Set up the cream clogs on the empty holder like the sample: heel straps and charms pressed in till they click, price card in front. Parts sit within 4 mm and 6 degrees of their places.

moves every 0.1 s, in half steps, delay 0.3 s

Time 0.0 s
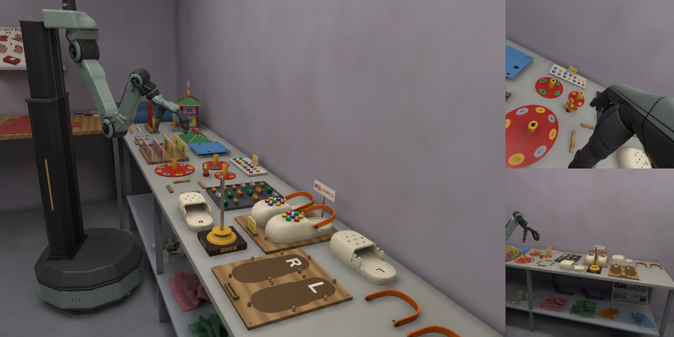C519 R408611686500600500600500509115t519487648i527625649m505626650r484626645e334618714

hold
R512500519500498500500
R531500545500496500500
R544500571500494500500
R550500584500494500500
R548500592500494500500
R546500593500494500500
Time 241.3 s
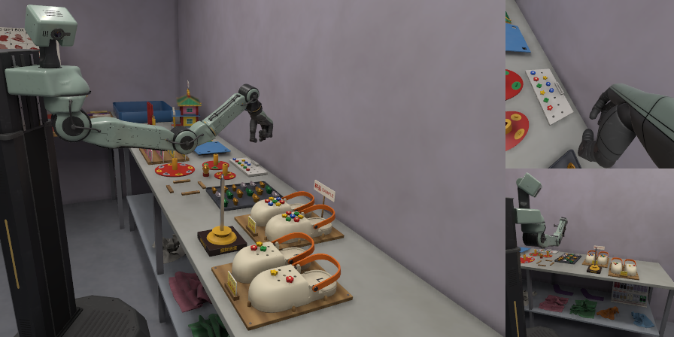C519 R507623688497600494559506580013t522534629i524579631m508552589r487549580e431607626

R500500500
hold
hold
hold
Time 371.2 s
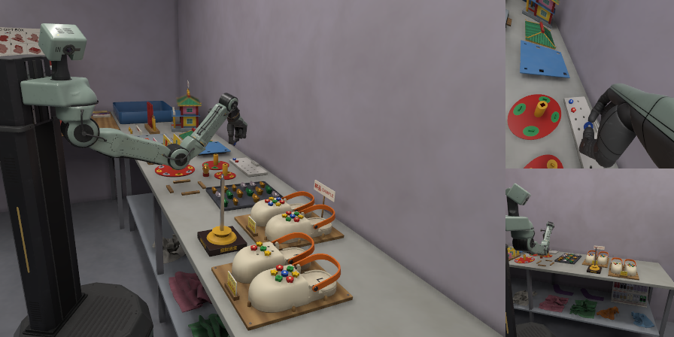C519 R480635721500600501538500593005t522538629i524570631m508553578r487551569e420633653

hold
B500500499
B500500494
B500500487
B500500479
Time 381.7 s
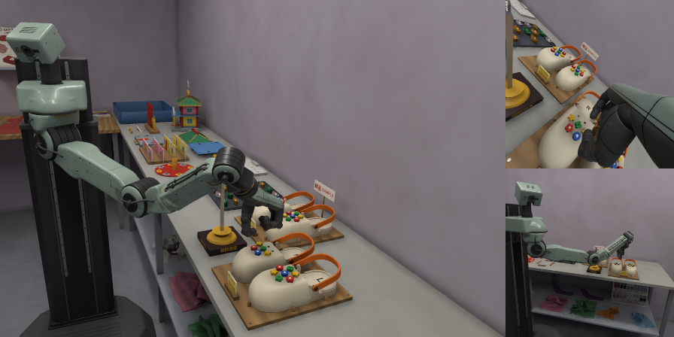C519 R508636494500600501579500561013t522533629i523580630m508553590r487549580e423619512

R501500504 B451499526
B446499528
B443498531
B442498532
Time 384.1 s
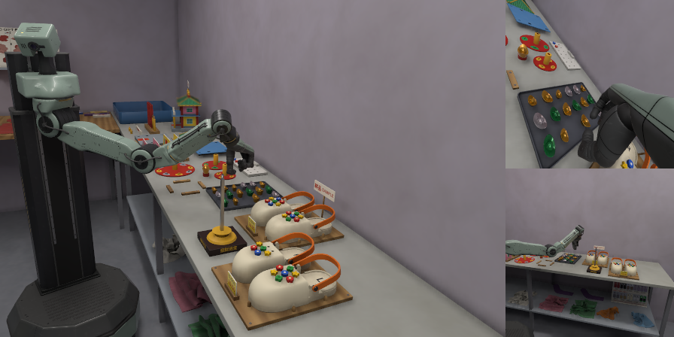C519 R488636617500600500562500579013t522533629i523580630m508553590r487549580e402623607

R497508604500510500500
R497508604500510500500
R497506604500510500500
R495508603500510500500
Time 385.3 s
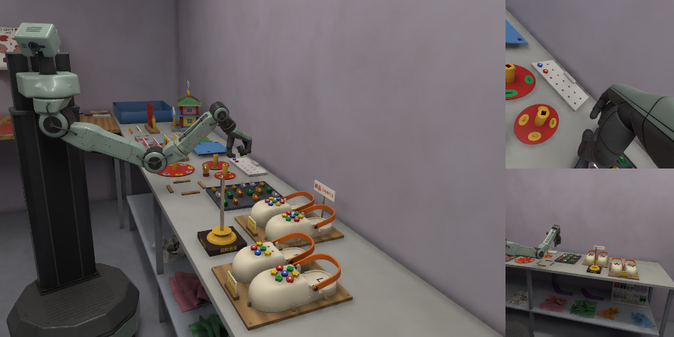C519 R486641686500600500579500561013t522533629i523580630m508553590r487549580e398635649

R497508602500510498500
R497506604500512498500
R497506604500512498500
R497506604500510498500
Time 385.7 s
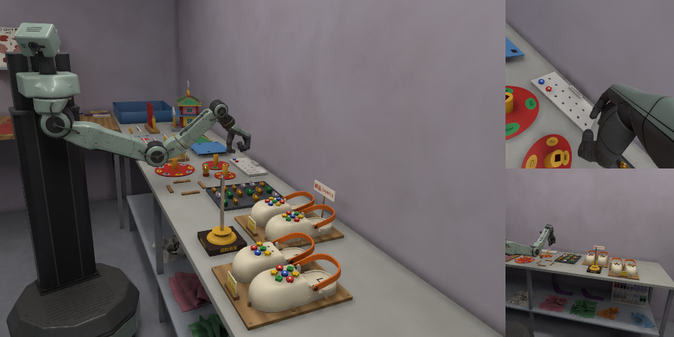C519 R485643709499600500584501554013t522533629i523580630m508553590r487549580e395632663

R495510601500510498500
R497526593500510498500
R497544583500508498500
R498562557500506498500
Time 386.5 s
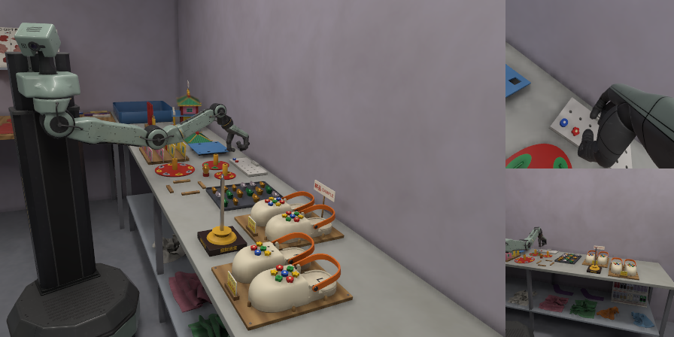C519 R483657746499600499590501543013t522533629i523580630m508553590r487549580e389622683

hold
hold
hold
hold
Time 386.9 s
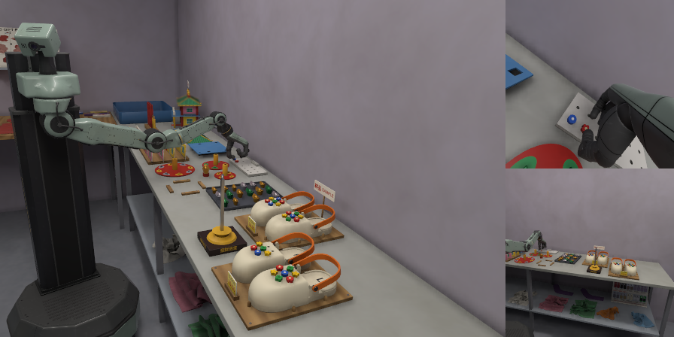C519 R484663746500600500591500542013t522533629i523580630m508553590r487549580e388625683

R500508498
R498514498
R498518498
R500516500
R500510500
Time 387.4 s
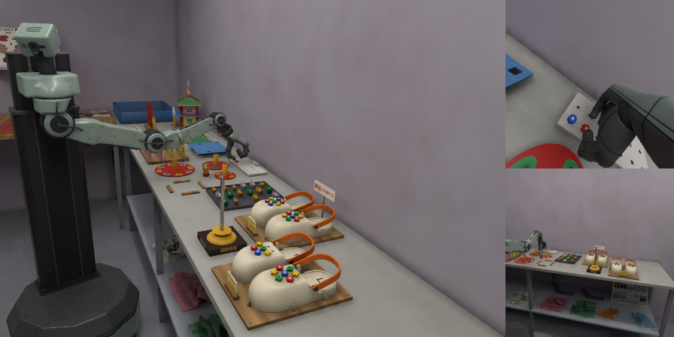C519 R484665746500600500591500542013t522533629i523580630m508553590r487549580e388626683

hold
Rt500501500i500499500
Rt500505500i501495500
hold
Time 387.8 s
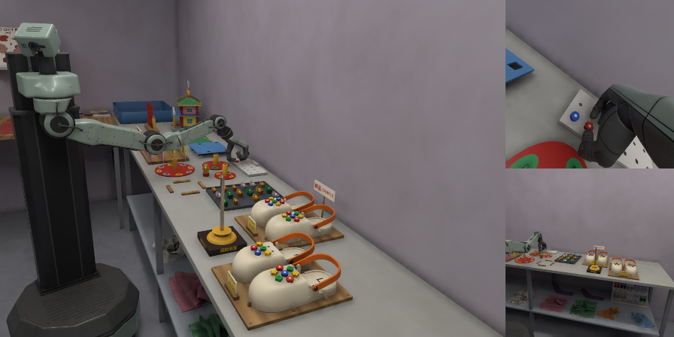C519 R484667746500600500591500542013t522533629i523579630m508553590r487549580e388627683

Ri501495500
Ri500495500
Rt500501500i500495500
Rt500502500i500495500
Rt500499499i500499499
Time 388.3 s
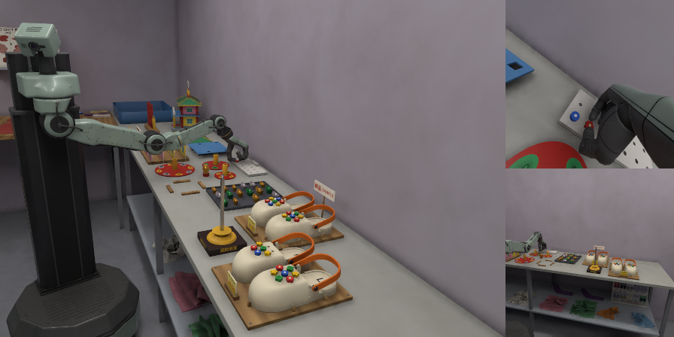C519 R484667746500600500591500542005t522538629i524573630m508553590r487549580e388627683

Rt500501498i500498498m500500497r500500498
Rt500502498m500499496r500500496
R498498500t500504499i500497499
R498492500t500503499m500500496r500500496
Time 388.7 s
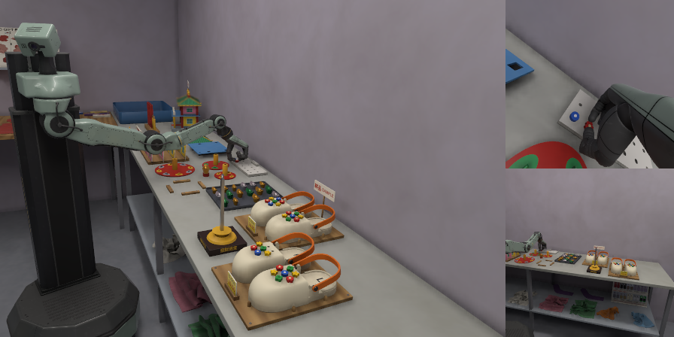C519 R484667746500600500591500542005t522537628i524571630m508553589r487549579e388627683

R500484500t500502500i500498500m500500496r500500497
R500472500r500501497
R500466498m500501498
R500478498t501503499i501497499
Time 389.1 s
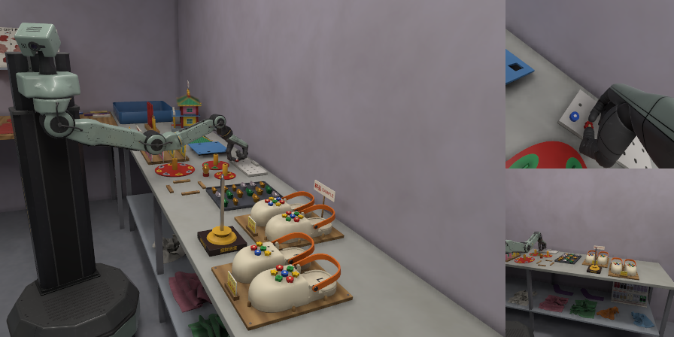C519 R483665746500600500591500542005t522538628i524571631m508552583r487549574e388626683

hold
hold
R500464502
R500428500
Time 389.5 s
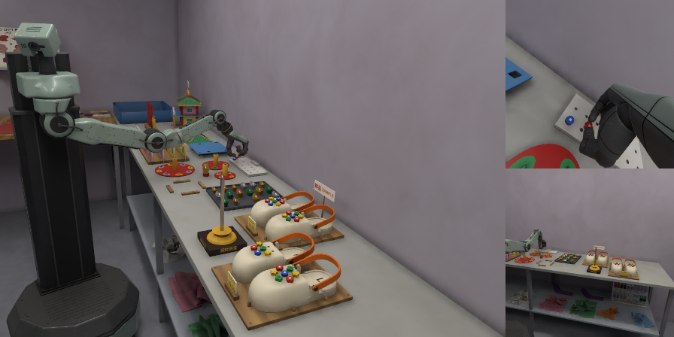C519 R483661746500600500591500542005t523538629i524571631m508553581r487550572e388624683

R498408500
R498410500
R500422500
R500442500
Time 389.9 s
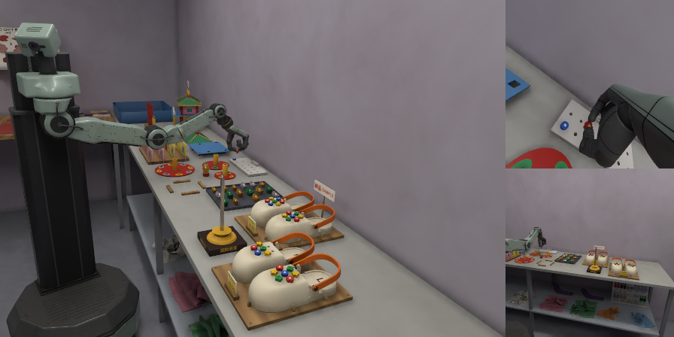C519 R483648746500600500591500542005t523538629i525571631m508553581r487550572e390618684

R498468500
R500488500
R500500500
hold
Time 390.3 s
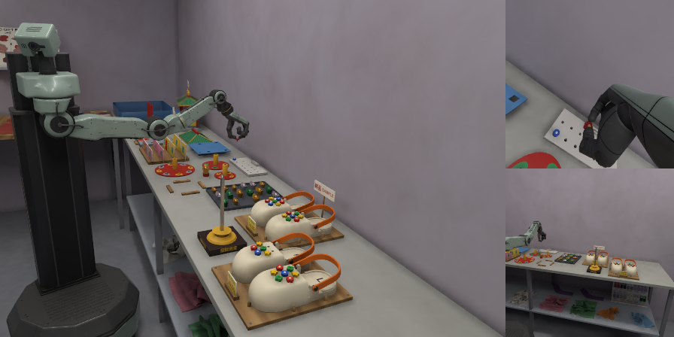C519 R483635746500600500591500542005t523538629i525571631m508553581r487550572e391609685

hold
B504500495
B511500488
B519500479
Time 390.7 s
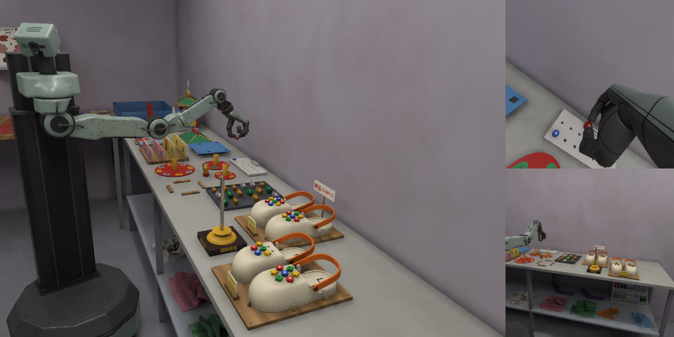C519 R483635746500600500591500542005t523538629i525571631m508553581r487550572e391609685

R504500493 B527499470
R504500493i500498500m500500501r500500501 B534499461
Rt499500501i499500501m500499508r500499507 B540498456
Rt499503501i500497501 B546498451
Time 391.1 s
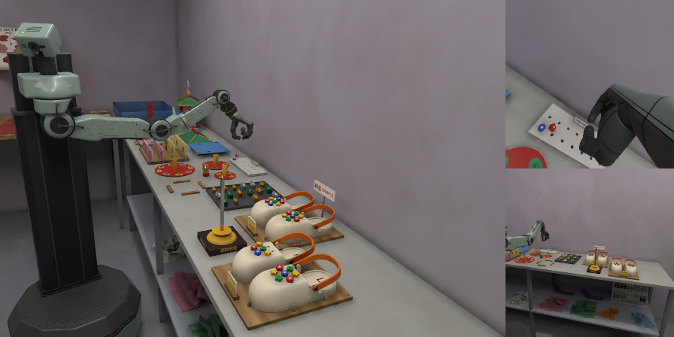C519 R494635729500600500593500537001t523540628i525568630m508553581r487550572e398609673

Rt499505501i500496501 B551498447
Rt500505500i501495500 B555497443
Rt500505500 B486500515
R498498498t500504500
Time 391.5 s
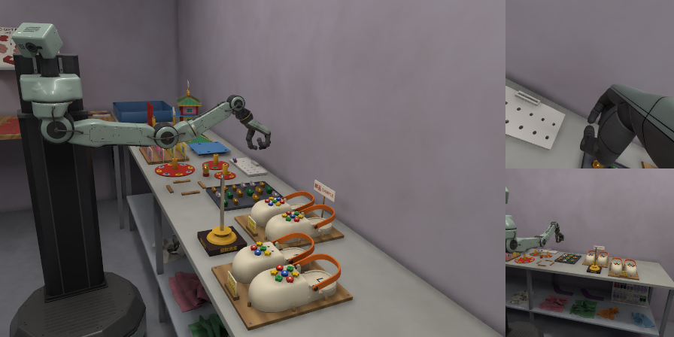C519 R515635681500600500597500523000t522543629i525566631m508552589r487549579e413609640

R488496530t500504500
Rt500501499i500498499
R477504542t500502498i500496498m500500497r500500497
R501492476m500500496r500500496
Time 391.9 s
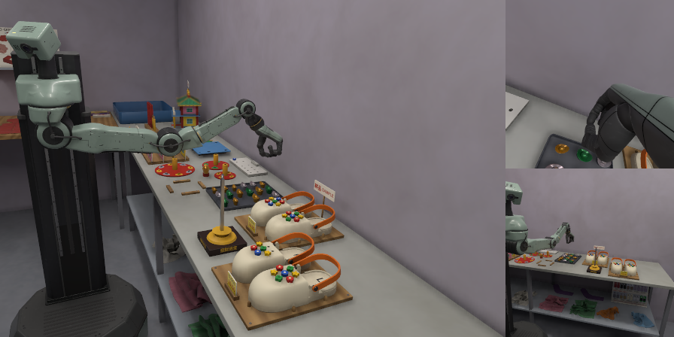C519 R516634681499600503597500525000t522548629i525563631m508552589r487549579e410610646

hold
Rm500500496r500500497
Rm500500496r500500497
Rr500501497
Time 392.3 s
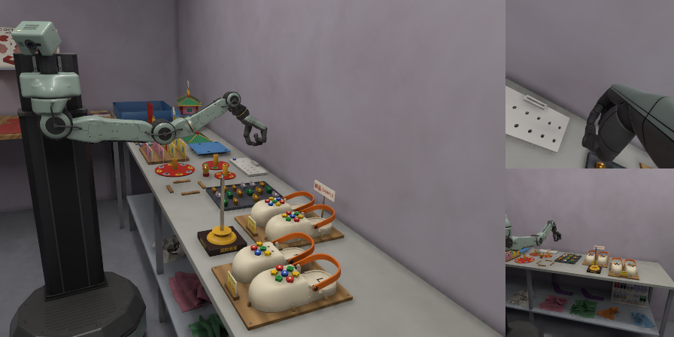C519 R508632697502600498597499526000t522547628i525562631m508552586r487549576e410609647

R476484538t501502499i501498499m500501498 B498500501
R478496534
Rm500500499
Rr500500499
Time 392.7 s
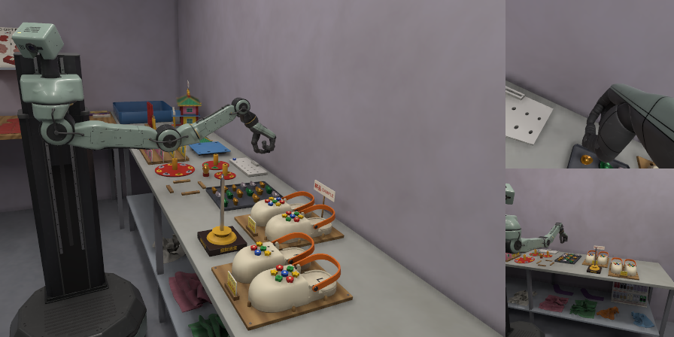C519 R513635687500600501597500525000t522547628i525562631m508553582r487550572e411610645

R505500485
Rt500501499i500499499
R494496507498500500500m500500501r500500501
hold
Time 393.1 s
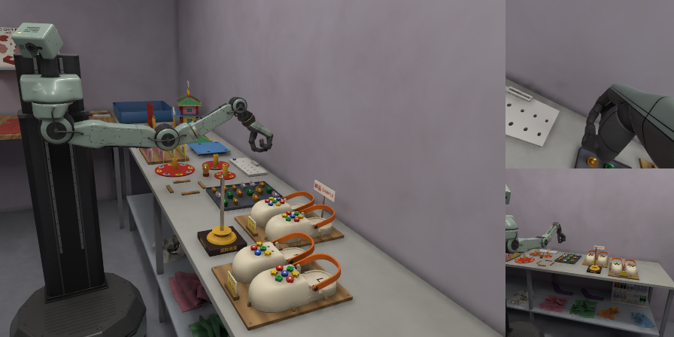C519 R513636688500600500597500525000t522547628i526562631m508553581r487550572e410610646

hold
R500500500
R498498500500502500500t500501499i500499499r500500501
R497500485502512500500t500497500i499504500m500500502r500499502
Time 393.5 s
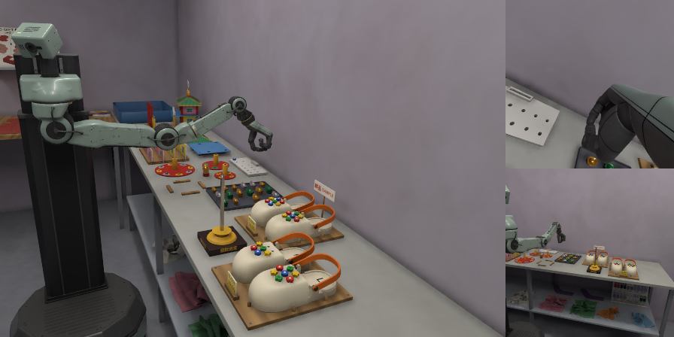C519 R512636689500600500597500525000t522547628i526562631m508553582r487550572e410610646

R496500469506522501500t500490502i498512500m499500506r500499505
R496500460506530501500t500486502i498516500m499500507r500499506
R495498458506532501500i498513500
R493500458506534499500t500495499
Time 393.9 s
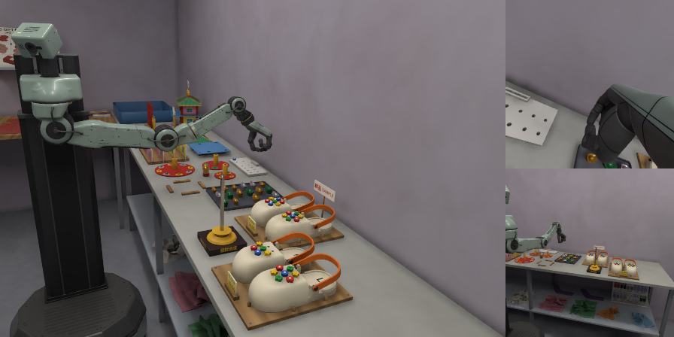C519 R512636686499600502599500516000t522543628i525567630m508552584r487549575e410613645

R493500456506534499500m500500501r500500501
R493500456506534501500
R493500456506534501500
R493500458506534499500
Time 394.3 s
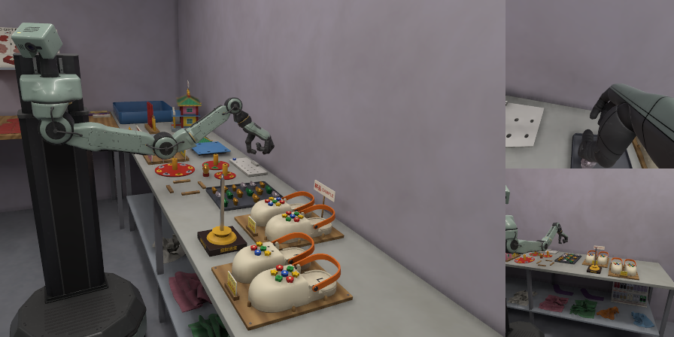C519 R510636677501600507600500490014t522533629i523580631m508553589r487548579e409620643

R493502458504532499500
R493500456505532497500
R493500456505534497500
R493500458504534499500
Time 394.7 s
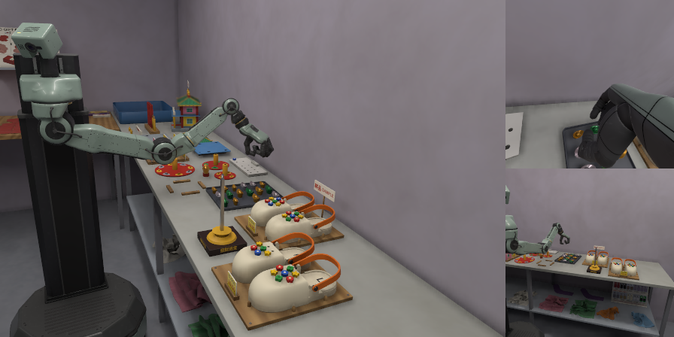C519 R509636667504599512594500465014t522533629i523580631m508552589r487548580e408625641

R493500458505534497500
R492500460505532497500
R494500462505530497500
R496500469503524496500
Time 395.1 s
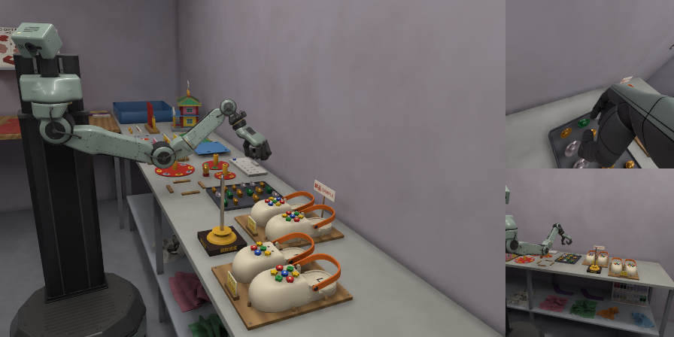C519 R508636657511598515581500442014t522533629i523580631m508552589r487548580e408629640

R496500479500518498500
R496500489
hold
hold
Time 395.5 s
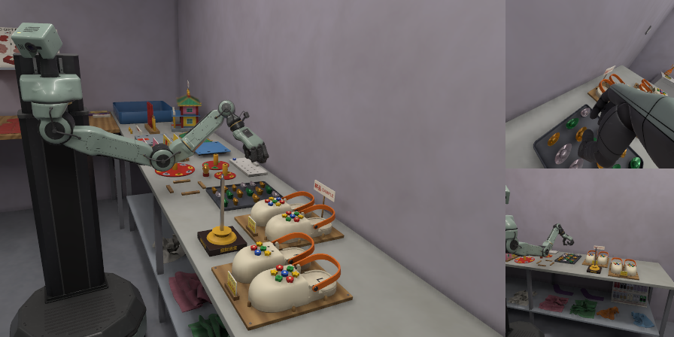C519 R507636650516598515568500427014t522533629i523580631m508552589r487548580e407630638

hold
hold
hold
R500498502
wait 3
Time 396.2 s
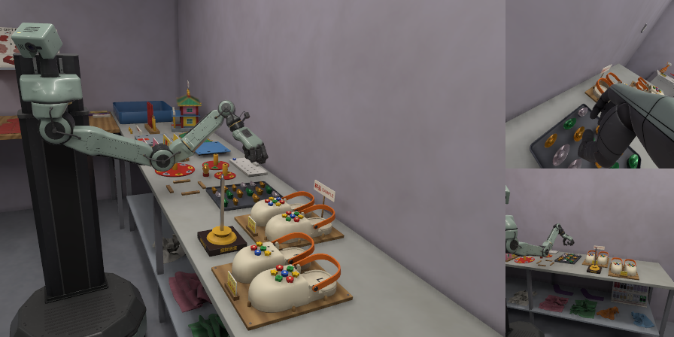C519 R507636650516598514568500427014t522533629i523580631m508552589r487548580e407630638

R500496500
R500484500e500482500
R498468500e500466500
R498454500e500456500
R498448500e502450500
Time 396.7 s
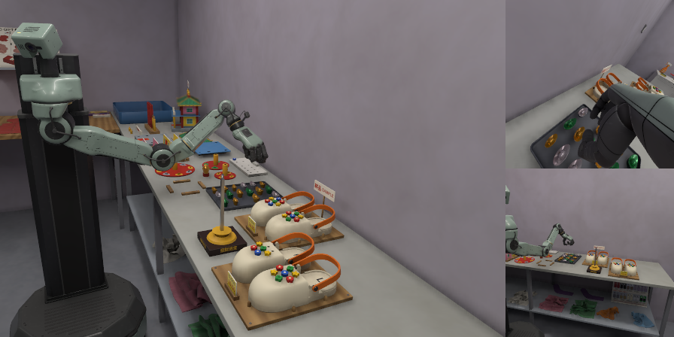C519 R507634650516598514568500427014t522533629i523580631m508552589r487548580e407629639

R500446500e504448501
R500450500e502452500
R500456500e500456500
R500458500e500458500
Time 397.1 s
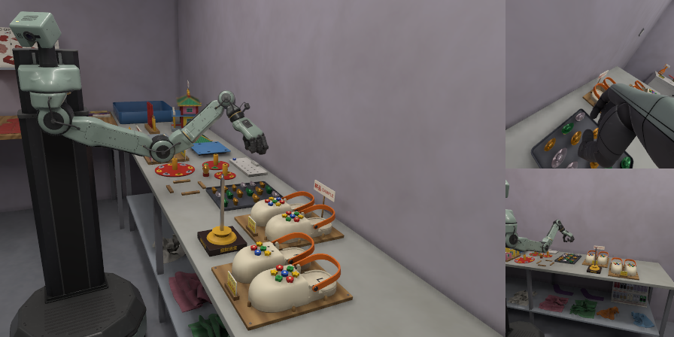C519 R507623650516598514568500427014t522533629i523580631m508552589r487548580e408618639

R500462500e500460498
R500468500e498464498
R498482500e498476498
hold
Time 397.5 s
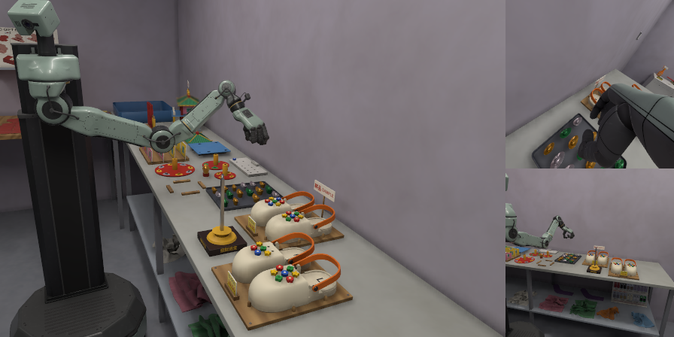C519 R507613650516598515568500427014t522533629i523580631m508552589r487548580e408608639

hold
hold
hold
hold
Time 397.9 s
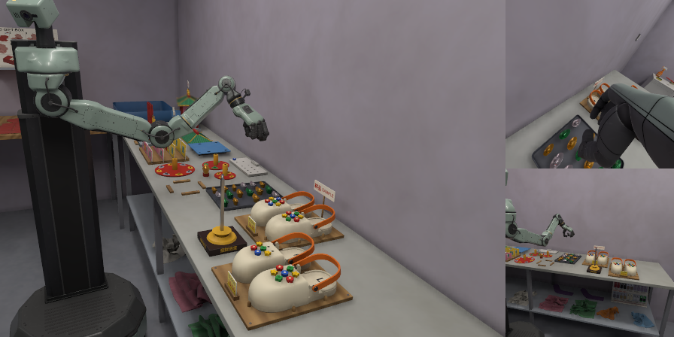C519 R507611650516598514568500427014t522533629i523580631m508552589r487548580e407605639

R500498498 B498500500
B491500498
B482500496
B472500493
B463500491
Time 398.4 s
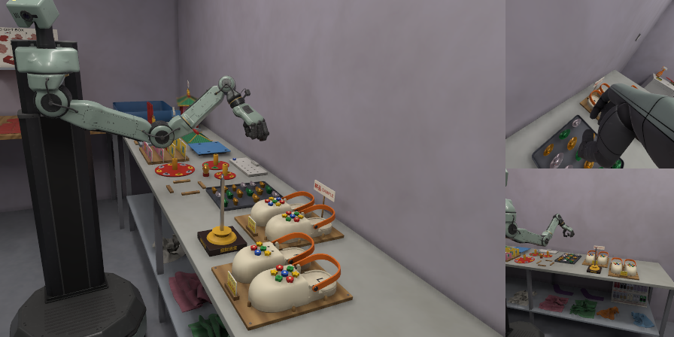C519 R507611650516598515568500427014t522533629i523580631m508552589r487548580e407605640

B456500489
B450501488
B445501486
B443501488
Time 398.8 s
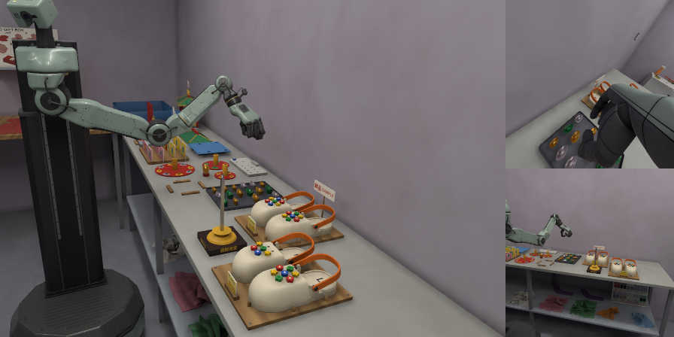C519 R501611658516598514566500425014t522533629i523580631m508552589r487548580e400605651

B442501488
B443501487
B446501488
B451500490
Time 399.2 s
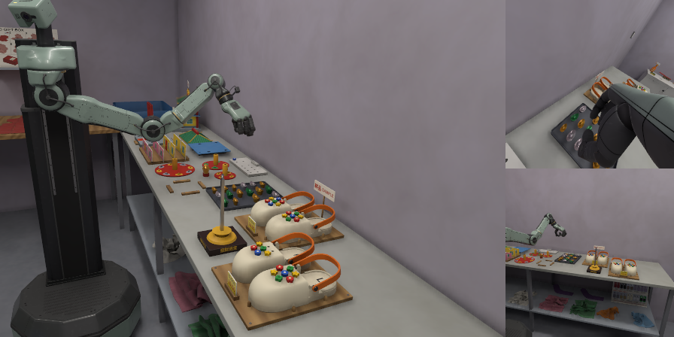C519 R491611673517598514563500423014t522533629i523580631m508552589r487548580e389605670

B457500491
R500500500 B464500491
B472500492
B482500495
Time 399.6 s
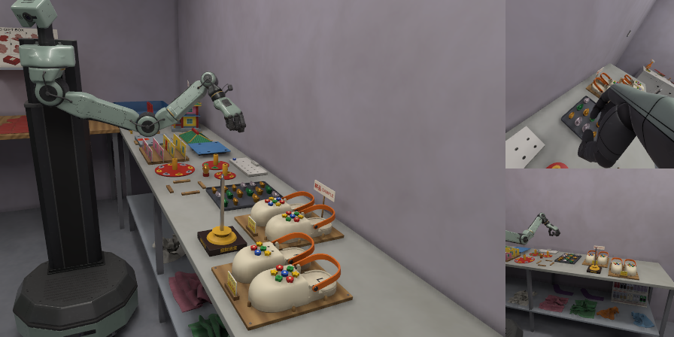C519 R481611687517598513561500420014t522533629i523580631m508552589r487548580e381605687

B492500498
B499500505
B501500517
B501500531
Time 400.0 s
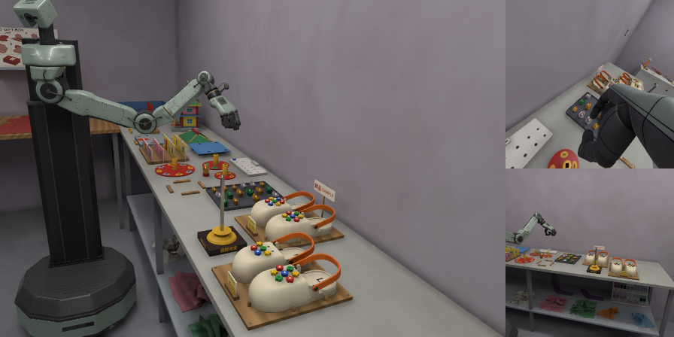C519 R477611694518598512559500419014t522533629i523580631m508552589r487548580e377605693

R499498506500500500500 B500500542
R498498508 B500500550
B500500555
B500500555
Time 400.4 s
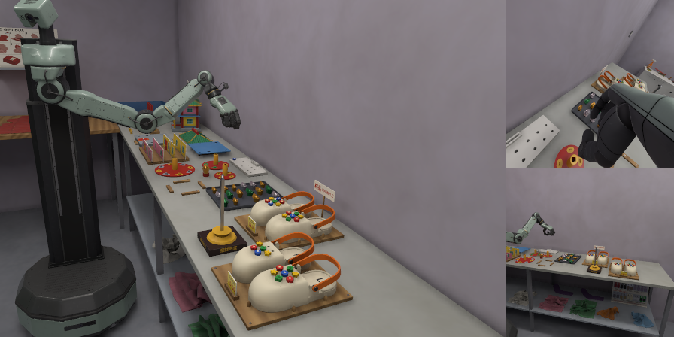C519 R477611706516598514564500423014t522533629i523580631m508552589r487548580e377605701

B500500551
B500500545
B500500536
B500500523
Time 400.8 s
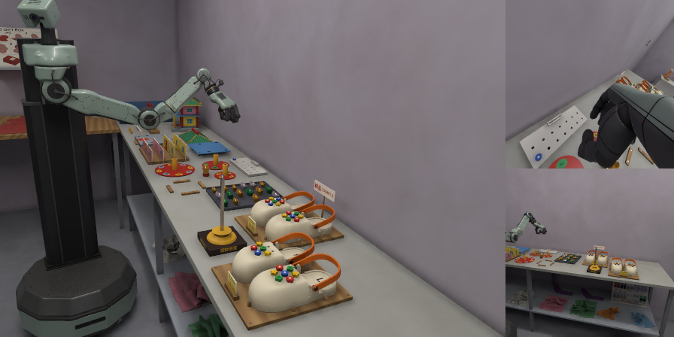C519 R472611740514598516576500435014t522533629i523580631m508552589r487548580e374605718

R501500496 B500500510
R501500494
hold
hold
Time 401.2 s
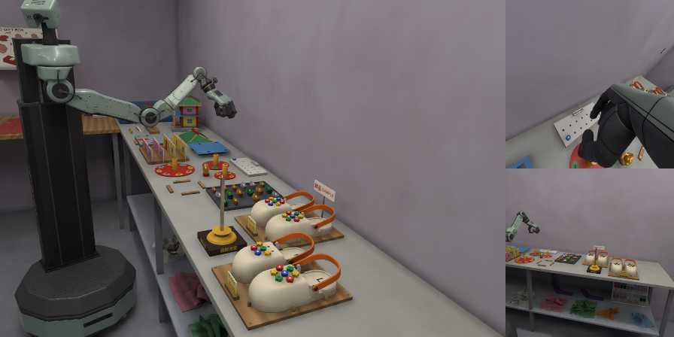C519 R466611758512598517582500442014t522533629i523580631m508552589r487548580e371605726

hold
R499520484502514498500
R501542465505526497500
R501554457505532495500
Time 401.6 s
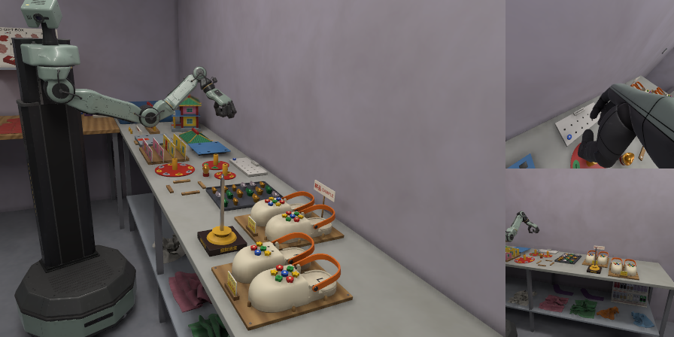C519 R466611758512598518582500442014t522533629i523580631m508552589r487548580e371605725

R501556455505536495500
R499558455503536495500
R499556455503536495500
R501556455503538495500
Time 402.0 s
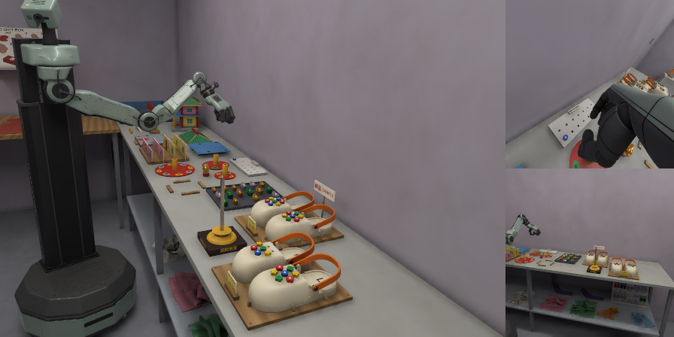C519 R467620750519597518569500427014t522533629i523580631m508552589r487548580e369613723

R501558455503538495500
R499560455501536494500
R499556457502536492500
R501556457502536492500
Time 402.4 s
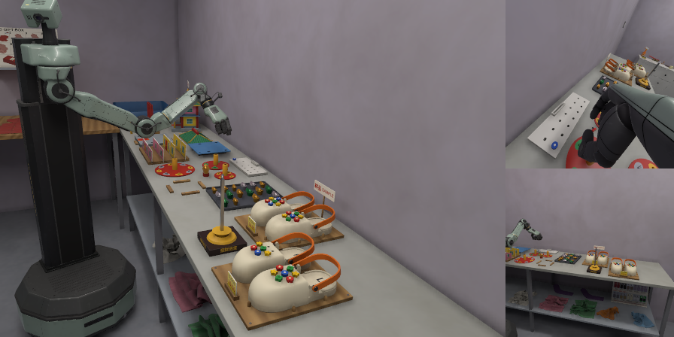C519 R467633740528595514545500411014t522533629i523580631m508552589r487548580e367620720

R501556457501536494500
R501558455499536494500
R501558457499536494500
R502558464499532494500
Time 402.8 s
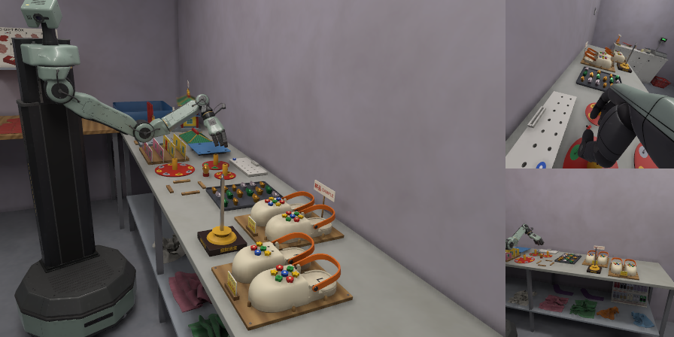C519 R468646730536593507518500402014t522533629i523580631m508552589r487548580e366623717

R500556469499528494500
R500550480501518496500
R502538492
R500522498
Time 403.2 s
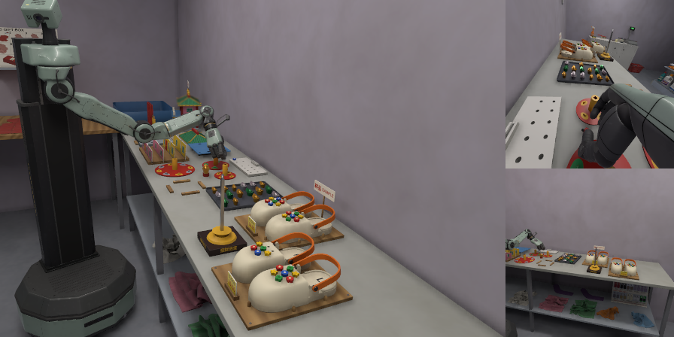C519 R468659721541591497492500400014t522533629i523580631m508552589r487548580e368622715

hold
hold
hold
hold
